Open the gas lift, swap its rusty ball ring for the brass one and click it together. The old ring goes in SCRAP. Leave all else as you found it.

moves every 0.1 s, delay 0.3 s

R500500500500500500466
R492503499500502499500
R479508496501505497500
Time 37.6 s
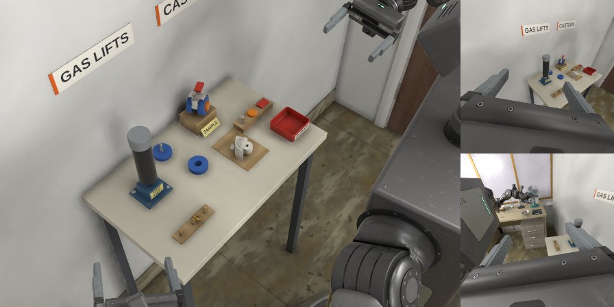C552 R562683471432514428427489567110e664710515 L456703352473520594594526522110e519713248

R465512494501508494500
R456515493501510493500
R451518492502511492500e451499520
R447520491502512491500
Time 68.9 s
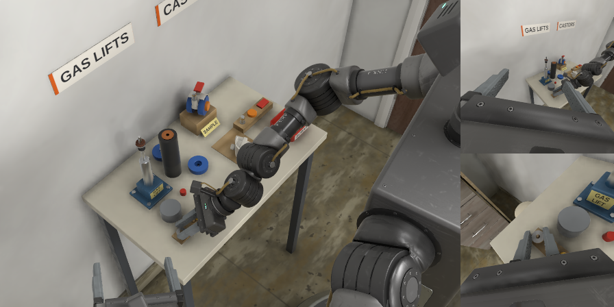C552 R464789417425565485480500598028e553725479 L456703352473520594594526522110e519713248

R498479506500501500500
R494463514500504501500
R489454522500508500500
R485450529500510500500
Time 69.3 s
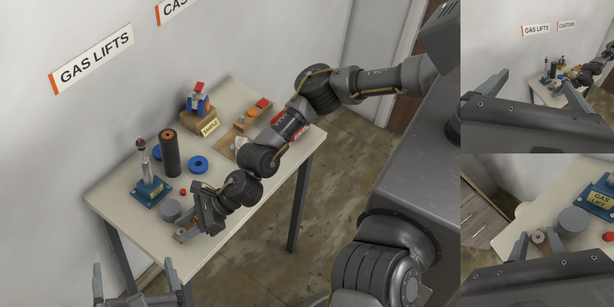C552 R464787418425565485480500598038e553723481 L456703352473520594594526522110e519713248

R484447532500510500500
R484447533500510500500
R484447532500511500500
R484447533500511500500
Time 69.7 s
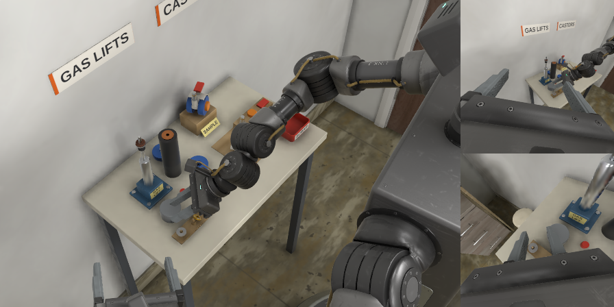C552 R460770426424564493490500600038e551715486 L456703352473520594594526522110e519713248

R484447532500511500500
R483448533500511500500e486468499
R483450532500511500500
R482464528500509500500
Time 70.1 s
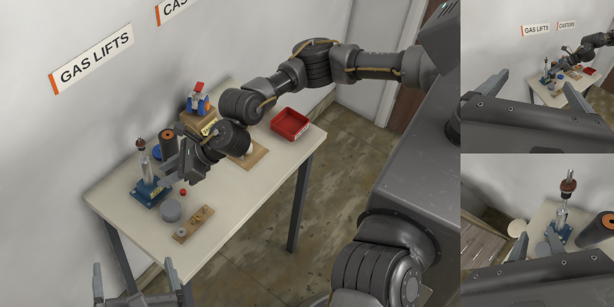C552 R454749439423564503504500600038e548706488 L456703352473520594594526522110e519713248

R482489520500506499500
R485508511
R492509505501501500500
hold
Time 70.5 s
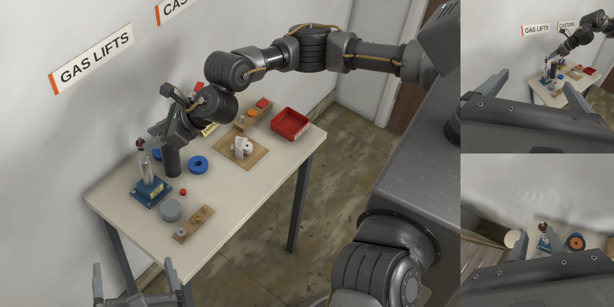C552 R447733450424564513517501599038e543696487 L456703352473520594594526522110e519713248

hold
hold
R497505501
R494510501
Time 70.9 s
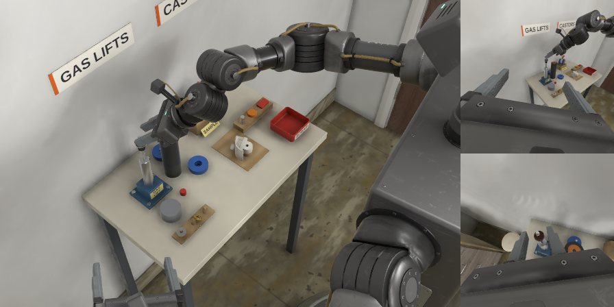C552 R444735452425565514518500598038e543697486 L455703352473520594594526522110e519713248

R493513501
R494511501
R497507501
hold
